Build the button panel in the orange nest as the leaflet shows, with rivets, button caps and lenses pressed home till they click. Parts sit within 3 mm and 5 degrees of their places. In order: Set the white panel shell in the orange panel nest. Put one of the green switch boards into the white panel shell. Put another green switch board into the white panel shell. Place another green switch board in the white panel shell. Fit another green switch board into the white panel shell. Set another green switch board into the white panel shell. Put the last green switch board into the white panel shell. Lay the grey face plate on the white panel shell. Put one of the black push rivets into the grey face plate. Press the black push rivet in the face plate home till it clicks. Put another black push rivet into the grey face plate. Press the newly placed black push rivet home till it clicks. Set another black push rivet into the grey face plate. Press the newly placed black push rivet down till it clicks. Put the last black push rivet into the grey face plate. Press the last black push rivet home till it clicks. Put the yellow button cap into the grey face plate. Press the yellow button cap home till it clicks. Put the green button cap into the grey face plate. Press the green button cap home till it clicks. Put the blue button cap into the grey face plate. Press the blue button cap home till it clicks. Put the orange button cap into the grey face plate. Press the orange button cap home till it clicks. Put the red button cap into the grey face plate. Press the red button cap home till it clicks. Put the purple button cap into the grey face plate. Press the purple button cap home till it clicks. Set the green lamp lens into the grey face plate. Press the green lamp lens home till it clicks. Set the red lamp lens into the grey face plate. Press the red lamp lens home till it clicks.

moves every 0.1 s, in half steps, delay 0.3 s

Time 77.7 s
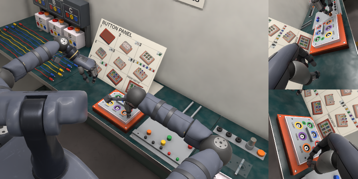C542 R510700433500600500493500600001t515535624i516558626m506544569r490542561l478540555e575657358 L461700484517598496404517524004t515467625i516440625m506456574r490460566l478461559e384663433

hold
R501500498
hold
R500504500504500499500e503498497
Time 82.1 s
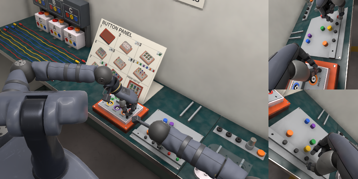C542 R545708399500600500555500583010t515529625i515564626m506544574r490540566l478539559e593660326 L509702434500600500400500498000t515458624i516446626m506457569r490459561l479460555e405656439

R501508504500528500500 L498536501t501496499
R501516504498520499500 L495534503t501495499
R501524504498510499500t500505500i501494500 L495530503
R503524505500504500500t500506500i501493500 L496516501i501504499
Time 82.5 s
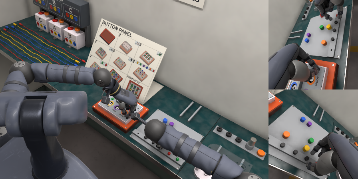C542 R545708399500600500568500573010t515529625i515564626m506544574r490540566l478539559e592661331 L509704434502600501400502498000t515458624i517447626m506457569r490459561l479460555e404658439

R503518505t500506500 L496500501
R501510502t501504499i501494498 L498490501i501504499
R498504499t501504499i501494498m500500497r500500498l500500498 L498482499t501494499i501505498
R498502499i500496499r500500497 L501484498
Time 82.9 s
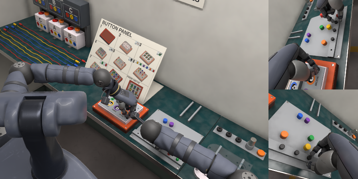C542 R545711400500600500575500566006t515532625i516561626m506544574r490540566l478539559e590664334 L508704434502600501400502498000t515458624i517448626m506457569r490459561l479460555e404658439

Rt501504499m500500497l501500497 L501492498
Ri501495499m500500497r500501498l501501498 Li500506498
Rt501503499i501496499r500501498 L499500502
Ri501497499
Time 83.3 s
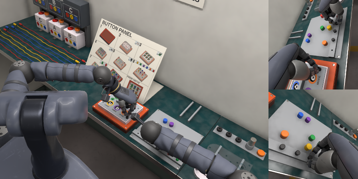C542 R545713400500600500575500566001t515535625i516558626m506544573r490540565l478539558e590665334 L508701434500600500400500498000t515458625i517447626m506457569r490459561l479460555e404657439

Rt501502499i500498499m500499500
R498500499m500499501r500500501l500500501 L497500503
R498492499t501503499m500500502 L486492515499504498500
R500480500t501504499i501496499m500500501 L469484531499508496500t501496498i501505498
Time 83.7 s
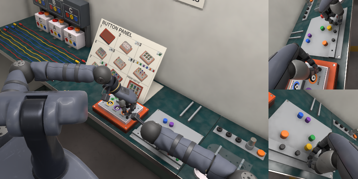C542 R545713400500600500575500566001t514534624i516557626m507544569r490541562l479540556e590665334 L508701434500600500400500498000t515457625i516446626m506457569r490459561l479460555e404656439

R499462502500494500500m500500499r500500499l500500499e502474499 L449484553500510494500e447500488
R496448507500488500500i501495499 L435492568500510494500e438502484
R484448529500478500500m500500498r500500498 L429496577500508494500i501505499
R474456553500468500500 L426498580500510494500
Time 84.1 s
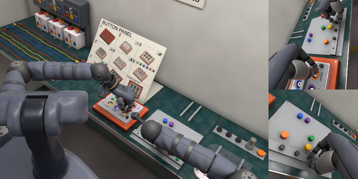C542 R545711400500600500575500566001t515535624i516558626m507544571r490541563l479540557e590664334 L505699437502600500400502501000t515457625i516446626m506457569r490459561l479460555e400657438

R467472570500464500500l501500499 L426500580500510494500
R464488575500462500500e477488542 L426502580500510494500
R462496577500462500500 L426502580500510494500i501504498
R461500579500464500500 L426502578500510494500
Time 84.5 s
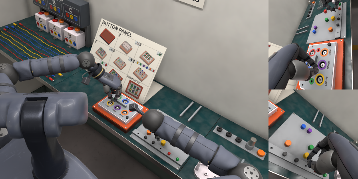C542 R542701406500600500563500578001t515535624i516557626m507544569r490541561l478540556e589658336 L490698454507600499401507508000t515457624i517446626m506457569r490459561l479460555e388659434

R461504579500464500500 L429504575500510494500t500496498
R463502579502462501500 L436504570500510494500
R464502577502462501500 L451508553499510496500i500504499
R465502573502464501500 L466512535501510496500t500497499
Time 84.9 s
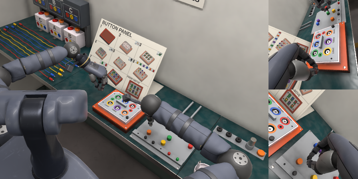C542 R534699424500600499539501592001t515535624i516557626m507544569r490541561l479540555e584656346 L473698471512599497402512515000t515458624i517446626m506457569r490459561l479460555e382661432

R469504562502464501500 L483508516
R476506552502464501500e478504523
R485510535502464501500e486504515 L501498498500500500500e498494499
R491510520502466501500
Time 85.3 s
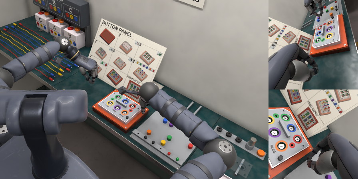C542 R526699439501600499514501599001t515535624i516557626m507544569r490541561l479540555e576658356 L463700483516599496404517522000t515457624i517446626m506457569r490459561l479460555e384663433

R496506509501478502500
hold
R501502498500500500500
R501500498
